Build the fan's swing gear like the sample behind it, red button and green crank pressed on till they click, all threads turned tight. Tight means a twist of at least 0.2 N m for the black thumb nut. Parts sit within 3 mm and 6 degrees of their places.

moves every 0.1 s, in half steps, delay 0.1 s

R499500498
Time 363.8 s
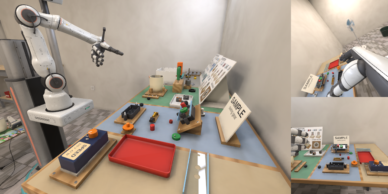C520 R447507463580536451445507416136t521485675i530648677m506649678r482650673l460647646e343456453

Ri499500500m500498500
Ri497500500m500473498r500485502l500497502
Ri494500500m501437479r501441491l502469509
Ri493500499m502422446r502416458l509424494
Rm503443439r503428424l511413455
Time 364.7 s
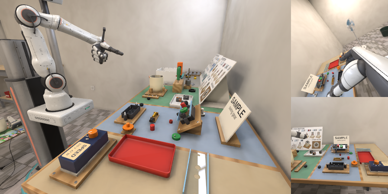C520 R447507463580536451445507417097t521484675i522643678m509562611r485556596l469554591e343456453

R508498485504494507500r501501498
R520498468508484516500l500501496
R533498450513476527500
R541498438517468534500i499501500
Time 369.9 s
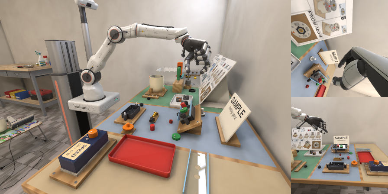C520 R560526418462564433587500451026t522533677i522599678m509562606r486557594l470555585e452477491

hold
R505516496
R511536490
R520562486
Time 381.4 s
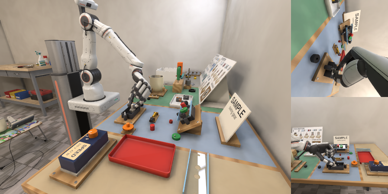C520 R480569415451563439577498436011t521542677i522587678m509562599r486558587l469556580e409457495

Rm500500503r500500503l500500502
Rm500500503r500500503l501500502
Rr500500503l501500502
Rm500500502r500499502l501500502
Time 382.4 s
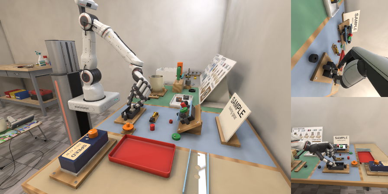C520 R480566415452563439577498437018t521538677i522595678m509562605r486557593l469555584e408457496

R505468506t500499500i500501500
R511472504504498498500t500499500i499500500
R517476494508496494500
R526488472520488486500
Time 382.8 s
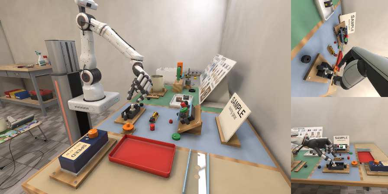C520 R482559416453564440578498437024t521534677i522598678m509562605r486557593l470555584e403456497

R536500451532482480500
R538500446535480476500
R535500449531482478500
R530500456526484480500
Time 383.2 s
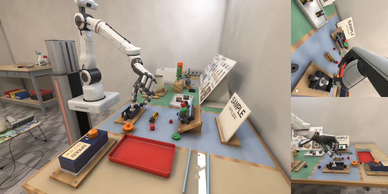C520 R490560407469582451585500447025t521534677i521598678m509562605r486557593l470555584e400456497

R524500462522486485500
R518500469518490487500
R517502471516492488500
R515502472515492490500
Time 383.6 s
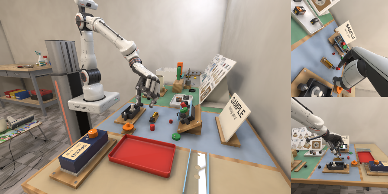C520 R496561399481591463589500455025t521534677i521598678m509562605r486557593l470555584e403456493

R515502472516492492500
R516502474516492492500
R517502476516490492500
R514502480514492493500
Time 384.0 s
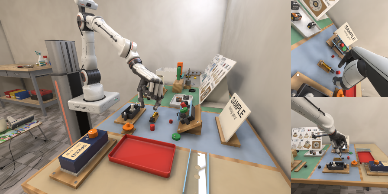C520 R500562394488596473592500460025t521534677i521598678m509562605r486557593l470555584e408457487

R512500483510494493500
R506500490506496495500
R503500496
R501498497502500499500
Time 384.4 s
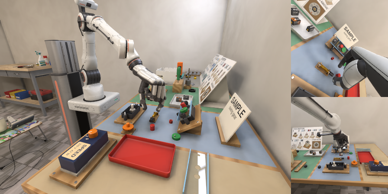C520 R503562391493598479593500464025t521534677i521598678m509562605r486557593l470555584e411459482

hold
R498498501
hold
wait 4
R499500503
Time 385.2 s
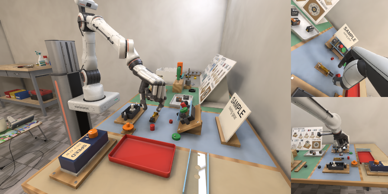C520 R503562391493598480593500464025t521534677i521598678m509562605r486557593l470555584e411459482

hold
hold
hold
R498512501
R498528501
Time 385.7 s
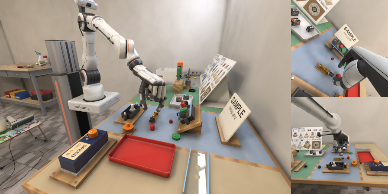C520 R503562391493598480593500464025t521534677i521598678m509562605r486557593l470555584e411459482

R497540499
R499540498
R498536501
R498530501
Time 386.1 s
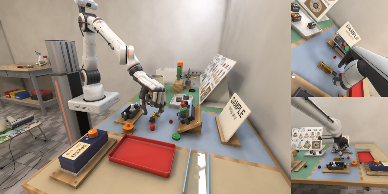C520 R503570391493598480593500464025t521534677i521598678m509562605r486557593l470555584e413460479

R498524501
R498520501
R498512501
hold
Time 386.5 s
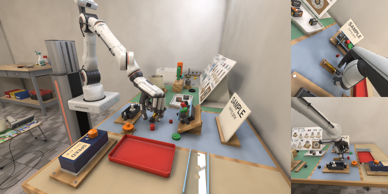C520 R503576391493598480593500464025t521534677i521598678m509562605r486557593l470555584e415461477

hold
hold
Rt500506500i500494500
hold
Rt500506500i500494500
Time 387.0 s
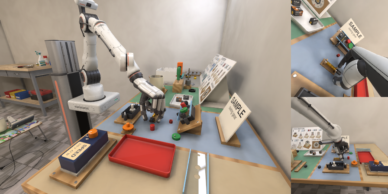C520 R503577391493598480593500464021t521536677i521596678m509562605r486557593l470555584e415461477

Rt500505500i500494500
Rt500505500i501494500
Rt500505500i501494500
Rt500505500i501494500
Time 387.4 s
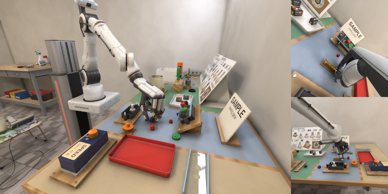C520 R503577391493598480593500464011t522543677i522589678m509562605r486557593l470555584e415461477

Rt500505500i500494500
Rt499505500i500494500
Rt499505500i500494500
Rt500502499i500497499
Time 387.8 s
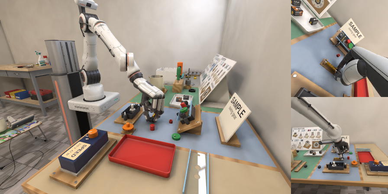C520 R503577391493598480593500464003t521548677i522583679m509562605r486557593l470555584e415461477

Rt501505498i501494498m500500498r500500498l500500499
Rt501508497i501492497m500499495r500500496l501500496
Rr500500496
Rt501508498i502492497m500500495r500500496l501501496
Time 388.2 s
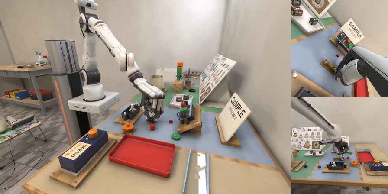C520 R503577391493598480593500464001t521549676i522582678m509561602r486557591l470556582e415461477

Rm500500495r500500496l501501496
Rr500500496
Rm500500496r500501496l500501497
Rm500500496r499501496l500501497
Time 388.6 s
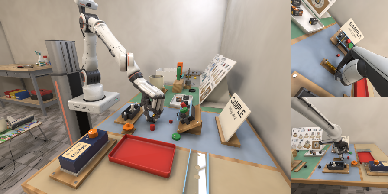C520 R503577391493598480593500464001t522549676i523581678m509561597r486557586l470557577e415461477

R499488503
R499470503i500492498m500500496r499501496l500501497
R498458501
R498460501502500499500m500501497r500502498l500501498
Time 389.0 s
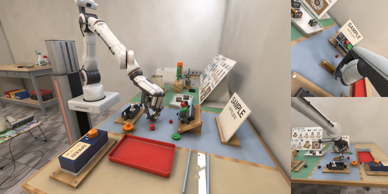C520 R503573391493598480593499464001t522549676i523582678m509562592r486558582l469558574e415460478

R498464501
R496470502500502500500m500502498r500502499l500501499
R492472506500510500500
R485476514502520499500
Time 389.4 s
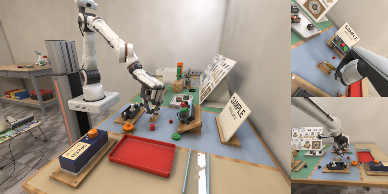C520 R503566391493598480593499463002t522549677i522581678m510563590r486560580l469559572e412459481

R479480521504528498500
R477484522502530499500
R476488523503532501500
R476490523503534501500
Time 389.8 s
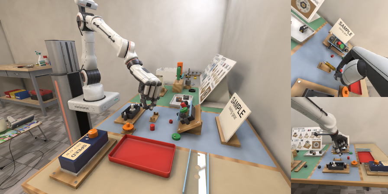C520 R498562395491598484583499445002t522549677i522581678m510564589r486560580l469559572e408458486

R474488524502536499500
R470486526502538499500
R466486530502544499500
R463488534502548499500
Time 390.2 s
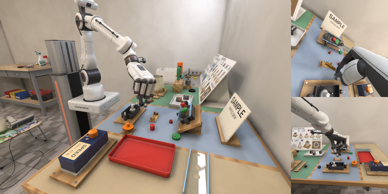C520 R492560401489599489565499424002t522549677i522581678m510564589r486560580l469559572e403456492

R461490535502552499500
R458494536504554498500
R458498536502554499500
R459506538502554499500
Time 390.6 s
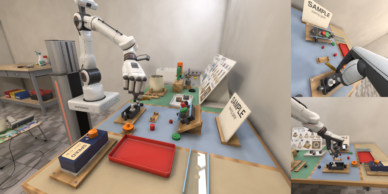C520 R484558409489599496531499405002t522549677i522581678m510564589r486560580l469559572e398456497

R460512537502556499500
R459518538502556499500
R459522540502554499500
R461524539502552499500
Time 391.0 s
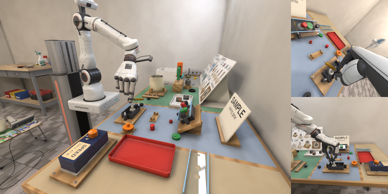C520 R475561417492600500489499401002t522549677i522581678m510564589r486560580l469559572e397456498

R468526529502542499500
R482528518503522501500
R493522508503508501500
R499514503
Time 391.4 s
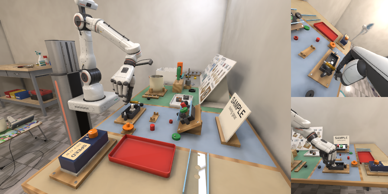C520 R470567423494600502465500406002t522549677i522581678m510564589r486560580l469559572e399456498

R498508501
R498504501501500502500
hold
hold
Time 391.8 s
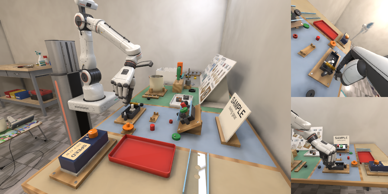C520 R470568423493600503465500406002t522549677i522581678m510564589r486560580l469559572e401456497

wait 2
R500504500503502505500
R502510499505502511500
R504516498503502510500
R499518498
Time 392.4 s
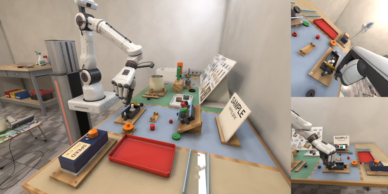C520 R470569423489599505464500407002t522549677i522581678m510564589r486560580l469559572e404456495

R498516501500500500500
R498512501
R500510500
R499510498
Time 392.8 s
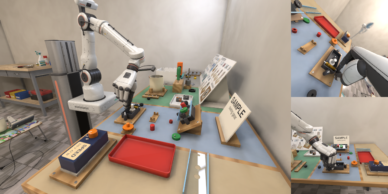C520 R470573423487599505463500407002t522549677i523581678m510564589r486560580l469559572e407457494

hold
R498502501
hold
hold
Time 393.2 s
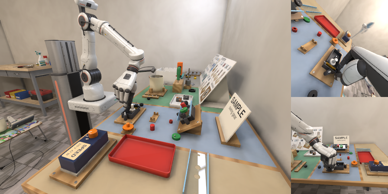C520 R470575423487599505463500407002t522549677i523581678m510564589r486560580l469559572e408457493

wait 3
Rt501504499i501496499
Rt499500500i500499500
Rt500499500i500501500
Rt500498500i500502500
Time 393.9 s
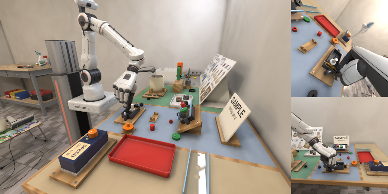C520 R470575423487599505463500407004t521548677i523582679m510564589r486560580l469559572e407457493

Rt500498500
Rt500497500i499503500
Rt500493500i498509500m500499506r500499502l501497503
Rt500495500r500497509l500498504
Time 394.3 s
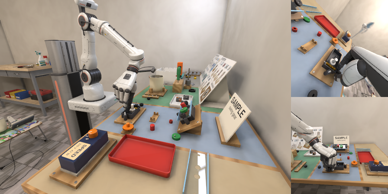C520 R470575423487599505463500407008t521545677i522584679m510564589r486560580l469559572e407457493

Rm499498511l501497508
Rm499500506r500499505l500500505
Ri500500499m499502505r500500503l501500503
Rm500500503r500500503l501500502
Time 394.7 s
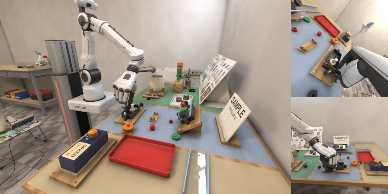C520 R470575423488599505463500407015t521541677i521593679m509562599r486558588l469557580e407457493

Rm500500503l501500502
Rm500500503r500500503l500500502
Rm499500503r500500503l500500502
Ri501500500l500500502
hold
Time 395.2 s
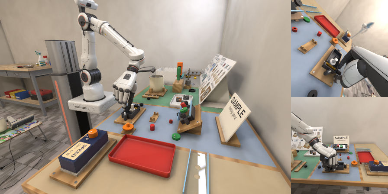C520 R470575423487599505463500407015t521541677i522592678m509562604r486557593l469556583e407457493

Rm499500501l501499501
Rl501499501
R500490500t500494500i500506500
R500472500
R500462500
R497464499
